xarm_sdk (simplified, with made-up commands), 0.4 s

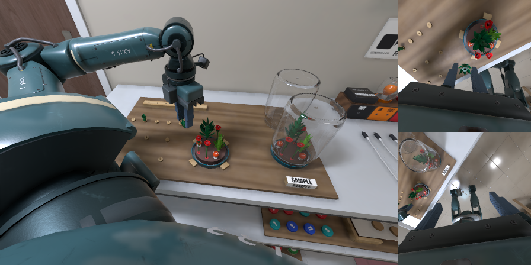R 408 -85 1274, 0 0 -100, 0 -100 0, 110. L 311 359 987, 1 0 -100, -9 -100 0, 31. Base. Head 47 44. Camera 85 60 1296, 49 52 -70, 73 -69 0
right.set_servo_cartesian([407.8, -84.7, 1273.6, 180.0, 0.0, 0.0])
right.set_gripper_position(850)
left.set_servo_cartesian([310.8, 358.5, 986.8, -180.0, -0.4, -5.2])
left.set_gripper_position(238)
base.move(0.0, 0.0, 0.0)
head.move(46.8, 44.1)

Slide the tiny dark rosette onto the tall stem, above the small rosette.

right.set_servo_cartesian([407.9, -84.8, 1273.5, 180.0, 0.0, 0.0])
left.set_servo_cartesian([362.1, 331.7, 1023.5, -179.9, -0.6, -5.2])
left.set_gripper_position(208)
base.move(0.1, -0.1, 0.0)
